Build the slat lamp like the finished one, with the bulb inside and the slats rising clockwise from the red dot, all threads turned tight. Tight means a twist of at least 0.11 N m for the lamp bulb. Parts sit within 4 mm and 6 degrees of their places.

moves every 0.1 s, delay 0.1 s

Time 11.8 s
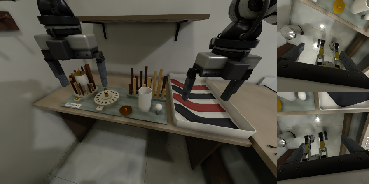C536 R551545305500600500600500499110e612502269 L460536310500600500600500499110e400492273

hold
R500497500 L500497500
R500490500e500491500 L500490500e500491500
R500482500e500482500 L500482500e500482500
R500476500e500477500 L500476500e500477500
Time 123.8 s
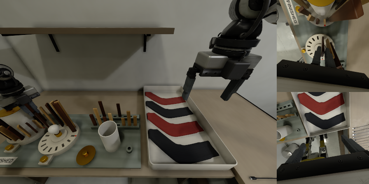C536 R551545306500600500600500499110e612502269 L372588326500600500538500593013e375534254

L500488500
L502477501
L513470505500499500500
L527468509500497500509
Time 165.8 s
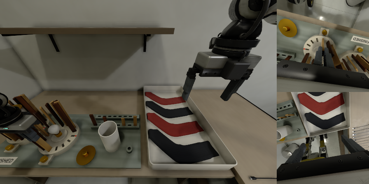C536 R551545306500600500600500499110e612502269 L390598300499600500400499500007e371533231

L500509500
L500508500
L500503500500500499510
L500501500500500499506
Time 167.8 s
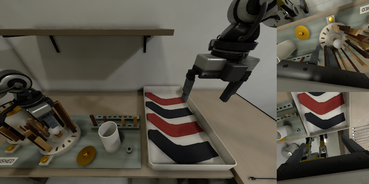C536 R551546306500600500600500499110e612502269 L407588311500600500414500551022e373535247

L517498514500520500500
L518498514500519499500
L517500514500519499500
L516501514500520500500
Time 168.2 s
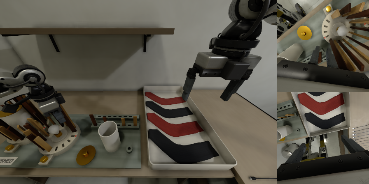C536 R551545306500600500600500499110e612502269 L415586317500600500432500574022e375535256

L516502515500520500500
L516503515500520500500
L515504515501519500500
L515505515501519500500
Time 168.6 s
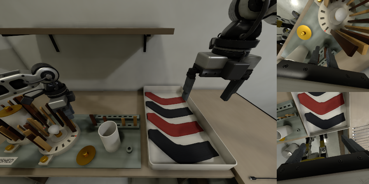C536 R551545306500600500600500499110e612502269 L421587324500600499457500590022e379536264

L514506515500519500500
L514508515500518500500
L513510515500515500500
L515514518500514500500
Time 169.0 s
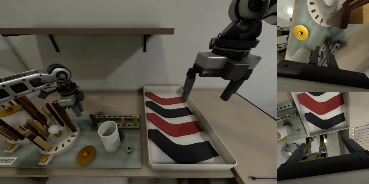C536 R551545306500600500600500499110e612502269 L427590330500600500483500599022e383537272

L517518520500514500500
L514519517500510500500
L508516511501505500500
L503510504
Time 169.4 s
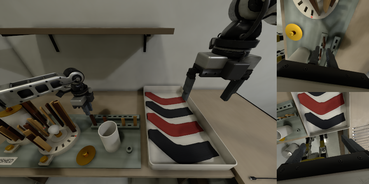C536 R551545305500600500600500499110e612502269 L433598337500600499500501600022e390540280

hold
hold
hold
L500507500
L500514500
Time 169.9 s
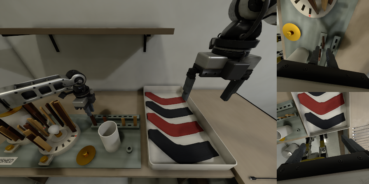C536 R551545306500600500600500499110e612502269 L434599338500600500500500600022e391541280

L500517500
L500514500
L500508500
hold
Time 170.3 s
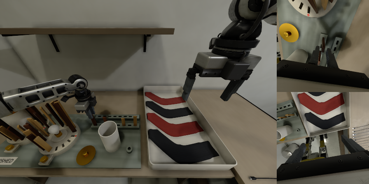C536 R551545306500600500600500499110e612502269 L434605338500600500500500600022e391543280

hold
L500500500500499500478
hold
hold
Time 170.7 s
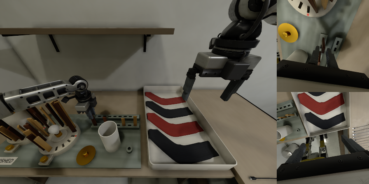C536 R551545306500600500600500499110e612502269 L434606338500600500500500600013e391544280

hold
L500498500
L500488500
L500478499500501500500
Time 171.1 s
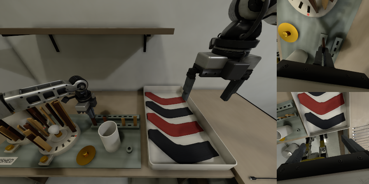C536 R551545306500600500600500499110e612502269 L434606338500600500499500600007e391544280

L498477496500503500500
L496482492500506500500
L493488488500510500500
L492493485500512500500
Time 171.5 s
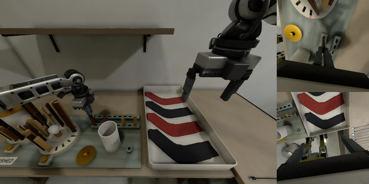C536 R551545306500600500600500499110e612502269 L433597336500600500504500600007e389541279

L491496483499515500500
L491498482499517500500
L491499482500518500500e490494486
L491499483500518500500
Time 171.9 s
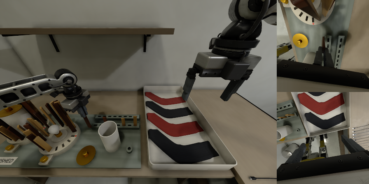C536 R551545306500600500600500499110e612502269 L429595329500600500525500597007e384539273

L490498484500518500500
L489499484499519500500
L489499484499519500500
L489500484500518500500
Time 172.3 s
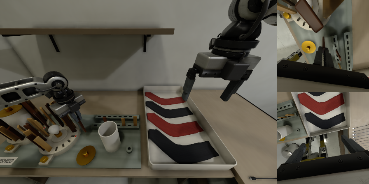C536 R551545306500600500600500499110e612502269 L425595322500600500550500586007e380538266

L488500485500518500500
L487500486500519500500
L487499486499519500500
L486500487499518500500
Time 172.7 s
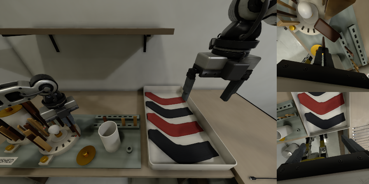C536 R551545306500600500600500499110e612502269 L420595316500600500572500569007e376537258

L486500488500516500500
L485501489500513500500
L478501485500512500500
L471503481500512500500
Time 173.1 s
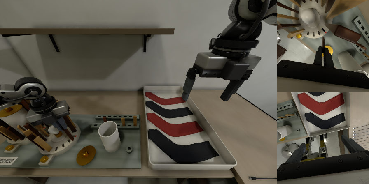C536 R551545306500600500600500499110e612502269 L414595310500600500586500550007e374536251

L469505481500509500500
L472506483
L478505487
L485504491
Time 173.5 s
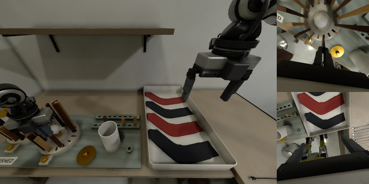C536 R551545306500600500600500499110e612502269 L402596303500600500592500539007e372534238

L492502495
hold
L500500500500501500500
hold
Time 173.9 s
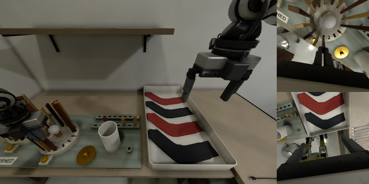C536 R551545306500600500600500499110e612502269 L398597300500600500592500539007e371533234

hold
L500501503
L499503504
L499504503
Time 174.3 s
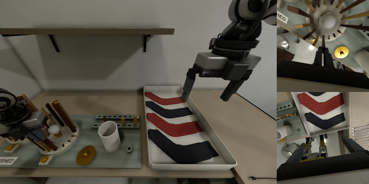C536 R551545306500600500600500499110e612502269 L398598301500600500592500538007e371534234

L500504501
L500506500
L500507500
L500505500
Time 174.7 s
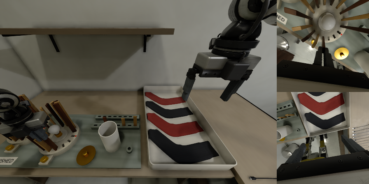C536 R551545306500600500600500499110e612502269 L398600301500600500592500538007e371534235

L500502500
hold
hold
hold
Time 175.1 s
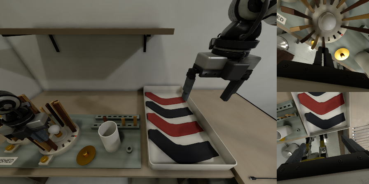C536 R551545306500600500600500499110e612502269 L398601301500600500592500538007e371534235

hold
hold
L500505500
L500509500
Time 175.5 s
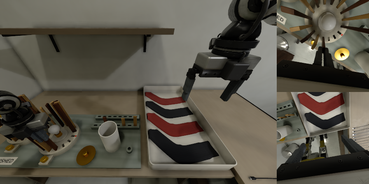C536 R551545306500600500600500499110e612502269 L398601301500600500592500538007e371534235

L500508500
L500503500500500500510
L500501500500500500506
hold
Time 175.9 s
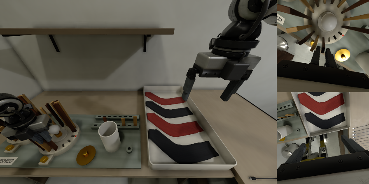C536 R551545306500600500600500499110e612502269 L398604301500600500592500538017e371534236

hold
L500498500
L500487500
L503476502
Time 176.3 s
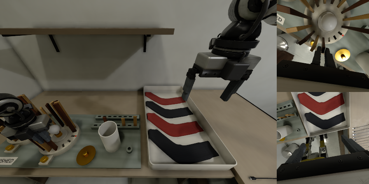C536 R551545306500600500600500499110e612502269 L398603301500600500592500538013e371534236

L518476509
L535483517500500500509
L545492523
L548498525e511506548
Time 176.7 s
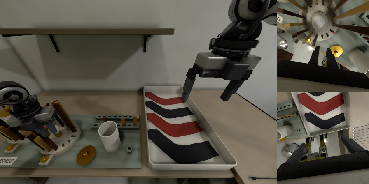C536 R551545306500600500600500499110e612502269 L407594306500600500592500538022e372535241

L550501525e515505549
L550501525e520504550
L550502524
L550502524501498500500
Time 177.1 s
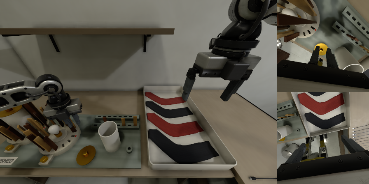C536 R551545306500600500600500499110e612502269 L428595317500600500592501538022e378537262

L549502523503494501500
L545502521505489502500
L535502516506486502500
L526501512507485503500
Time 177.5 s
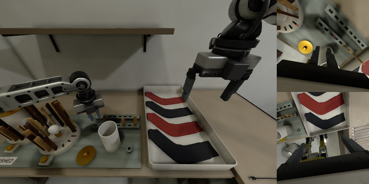C536 R551545306500600500600500499110e612502269 L448595327497600504587501549022e390540280

L522501510507485504500
L522501510506484505500
L523501510506483505500
L523501509506482505500
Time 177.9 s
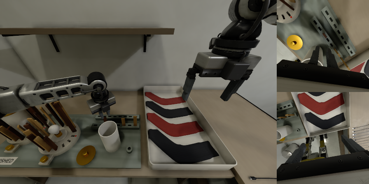C536 R551545306500600500600500499110e612502269 L458596331488599511574501568022e400540289

L523501508506482506500
L523501507505483506500
L523501506505483507500
L523501505504483507500e536497515
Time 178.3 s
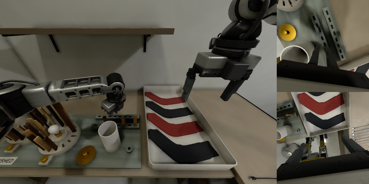C536 R551545306500600500600500499110e612502269 L468596335476596515554500584022e413541297

L524501504504483507500e539491514
L524500504504483507500e543484513
L525501504503483507500e544481510
L524501503502483507500e546484507
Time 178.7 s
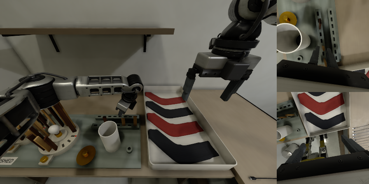C536 R551545306500600500600500499110e612502269 L478597337462592512531500595022e429537304

L523501502502485507500e543493503
L522502502501487506500e541497501
L524504502500488505500e543500498
L526505502501489505500e546503495
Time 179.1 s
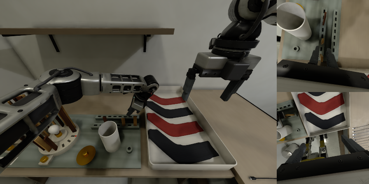C536 R551545306500600500600500499110e612502269 L488598338452587504509500600022e448534305

L521507501501493504500e535508494
L513508501500496502500
L505506501500499500500
hold
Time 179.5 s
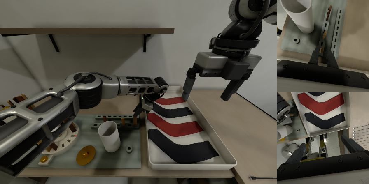C536 R551545306500600500600500499110e612502269 L495600338447585499499500600022e463536303

hold
L500500500
L500501500
L500507500
L500513500
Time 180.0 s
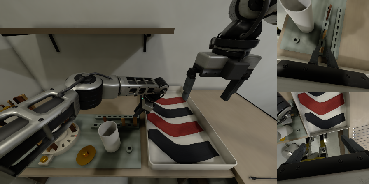C536 R551545306500600500600500499110e612502269 L496601338448585500500500600022e464536303

L500517500
L500517500
L500515500
L501512500
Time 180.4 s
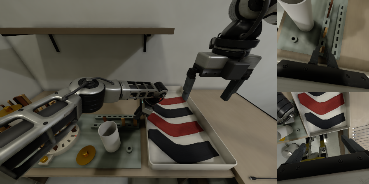C536 R551545306500600500600500499110e612502269 L495607338448585500500500600022e465540303

L501507500
L500503500
hold
L499500500500500500478
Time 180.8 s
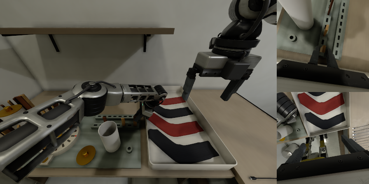C536 R551545306500600500600500499110e612502269 L496610338448585500500500600022e466542302

hold
hold
hold
L500497500
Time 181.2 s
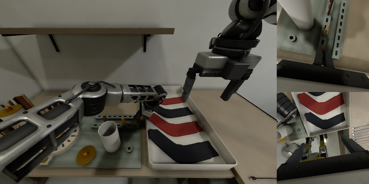C536 R551545306500600500600500499110e612502269 L496610338448585500500500600007e466542302

L500487500
L498475499
L485469492500504500500
Re500499500 L470469485500508500500e456465509
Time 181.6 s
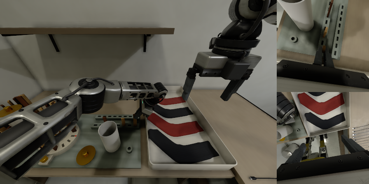C536 R551545306500600500600500499110e612502269 L495605338448585500500500600007e464539303

L458474483500513500500e446463505
L453480484499516500500
L450485487499518500500
L448488490499519501500
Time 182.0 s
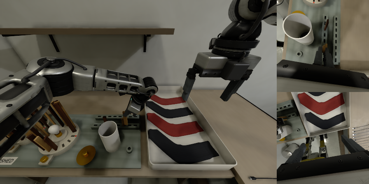C536 R551545306500600500600500499110e612502269 L480594332449585510518499598007e442525305

L447493492500519501500
L447497491500519501500
L448502488499518500500
L449505486499517500500
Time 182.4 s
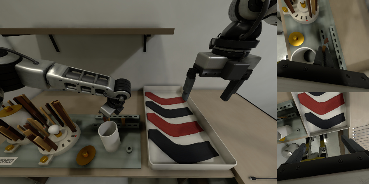C536 R551545306500600500600500499110e612502269 L458591327453585524545499589007e417519298

L450508483500516500500
L451510481500514501500
L451511479500510501500
L452512478500506500500e453520446
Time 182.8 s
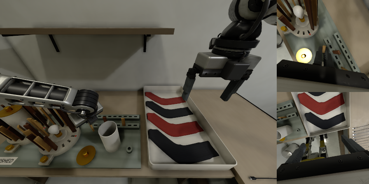C536 R551545306500600500600500499110e612502269 L436594320460585534565500576007e394520283

L453512477500504500500e458528440
L453512478e464526436
L458511481500501500500e476521441
L466509484e485515451
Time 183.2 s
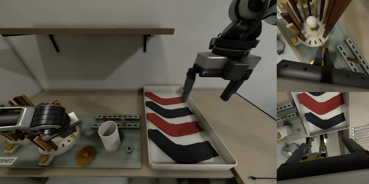C536 R551545306500600500600500499110e612502269 L416599311463585537570500571007e376530258

L476506488
L483504492
L491502496
L497501499
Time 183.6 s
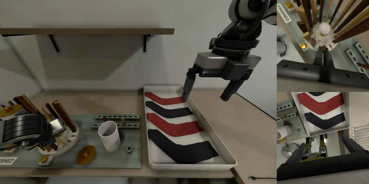C536 R551545306500600500600500499110e612502269 L405602305464585537571499571007e372535241

hold
hold
L498501502
L496502504
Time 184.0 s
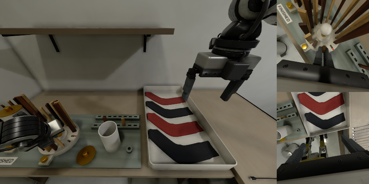C536 R551545306500600500600500499110e612502269 L404602305463585537571499571007e372535240

L497503503
L499504501
L500506500
L500508500
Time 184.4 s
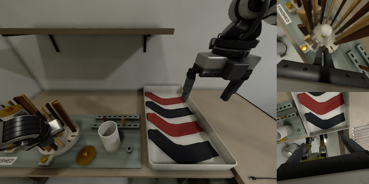C536 R551545306500600500600500499110e612502269 L403603306463585537570500571007e372535240

hold
hold
hold
L500505500
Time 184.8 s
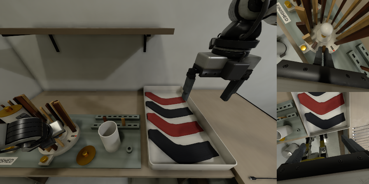C536 R551545306500600500600500499110e612502269 L403605306463585537570499571007e372535241

L500509500
L500508500
L501503500500500500510
L500501500500500500506
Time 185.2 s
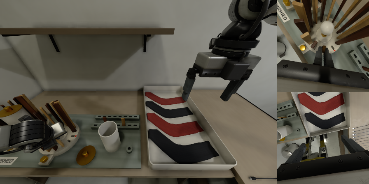C536 R551545306500600500600500499110e612502269 L403608306463585537570499571007e372535242

hold
hold
L501498499
L505489495
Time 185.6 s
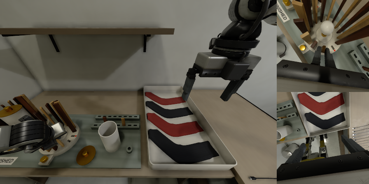C536 R551545306500600500600500499110e612502269 L403608306463585537571500571013e372535242

L510479492499499500500
L515479500498497499500
L519484511497495498540
L521492519496492496540e509494540
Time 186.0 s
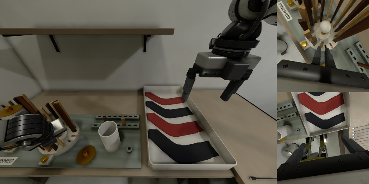C536 R551545306500600500600500499110e612502269 L408601305463586534568500573013e372534243

L522497521496490495540
L526498518495488493540
L530496514494486492540
L534495508494485491519
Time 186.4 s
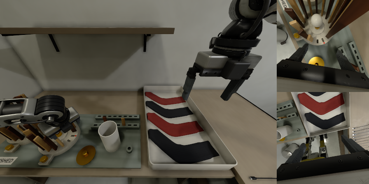C536 R551545306500600500600500499110e612502269 L418598313466591523556500583097e377531260

L535494503495484490500
L536493500496484489500
L537492498496484489500
L538492497496484489500
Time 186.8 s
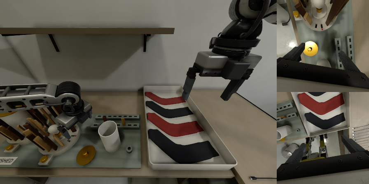C536 R551545306500600500600500499110e612502269 L433596315476597509535500594106e384529273

L538492497497484489500
L537492497498485490500
L536492497498486490500e512496513
L538492496499489491500
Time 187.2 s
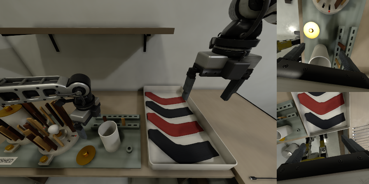C536 R551545306500600500600500499110e612502269 L449592313490600501512500599106e390529280

L538493496500491493500
L531499497500494495500
L521505499500496497500
L510505499
